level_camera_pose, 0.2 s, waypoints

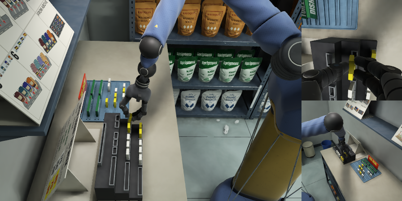R -50 890 811, -24 96 -10, 97 25 -1, 8, tips 0 -16 176, 15 14 178, -15 14 178. Base. Camera 1037, 3 70 71, 100 -5 0
R488722453476596490597525499008t500500500i500500500m500500500 B500500500

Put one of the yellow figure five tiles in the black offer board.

R488723453476596490597524499000t500507497i500495498m500493498
